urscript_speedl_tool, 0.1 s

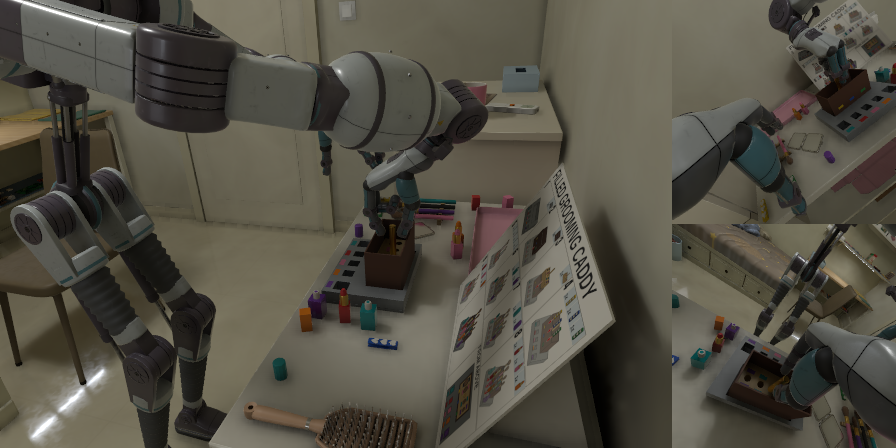R 80 406 807, 2 100 0, -92 2 38, 9, tips 22 37 153, 23 80 155, 9 52 90. L 9 371 1094, 20 97 -11, -86 23 47, 119, tips 22 14 152, 30 -130 154, 6 -130 154. Base. Camera 528, -3 44 90, 100 7 0

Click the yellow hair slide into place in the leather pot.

speedl(in_tool([0.000, -0.001, -0.022, 0.00, 0.00, 0.00]), a=5) # right
rq_move(235) # right
set_thumb([0.000, 0.000, 0.000]) # right
set_index([0.000, 0.000, 0.000]) # right
set_middle([0.000, 0.000, 0.000]) # right
speedl(in_tool([0.000, 0.000, 0.000, 0.00, 0.00, 0.00]), a=5) # left
rq_move(0) # left
set_thumb([0.000, 0.000, 0.000]) # left
set_index([0.000, 0.000, 0.000]) # left
set_middle([0.000, 0.000, 0.000]) # left
set_base([0.000, 0.000, 0.00])
